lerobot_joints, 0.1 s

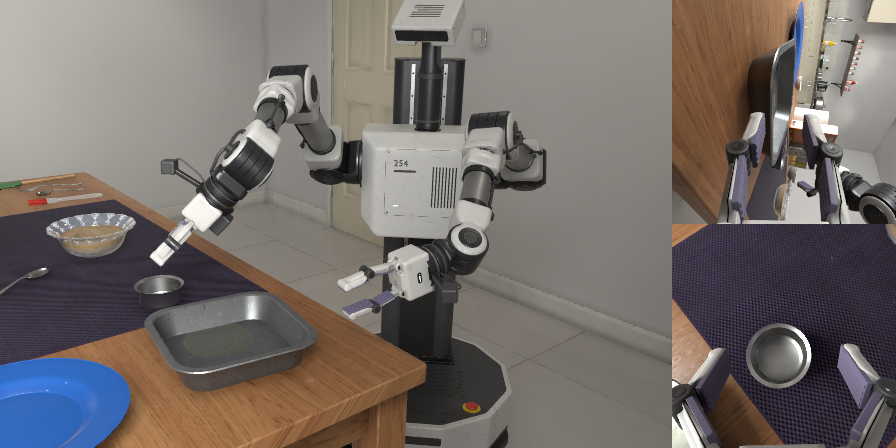R joints 130 6 63 -52 -68 -79, 693 -459 99, 6 -70 -72, -100 -9 1, 96. L joints 117 -20 59 119 -45 -36, 794 -121 75, 55 -81 -21, 13 -16 98, 36. Torso joints 388. Camera 1688 -39 474, -95 -11 -30, -12 99 1
{"right_j1.pos": 129.5, "right_j2.pos": 6.2, "right_j3.pos": 62.5, "right_j4.pos": -52.4, "right_j5.pos": -68.3, "right_j6.pos": -78.8, "right_grip.pos": 100, "left_j1.pos": 116.7, "left_j2.pos": -20.0, "left_j3.pos": 59.1, "left_j4.pos": 119.0, "left_j5.pos": -45.1, "left_j6.pos": -35.6, "left_grip.pos": 38, "t1.pos": 388.4}

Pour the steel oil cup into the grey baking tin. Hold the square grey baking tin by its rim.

{"right_j1.pos": 135.1, "right_j2.pos": 5.4, "right_j3.pos": 65.5, "right_j4.pos": -51.2, "right_j5.pos": -70.8, "right_j6.pos": -80.6, "right_grip.pos": 100, "left_j1.pos": 122.1, "left_j2.pos": -17.8, "left_j3.pos": 63.6, "left_j4.pos": 115.4, "left_j5.pos": -47.2, "left_j6.pos": -32.7, "left_grip.pos": 37, "t1.pos": 388.2}
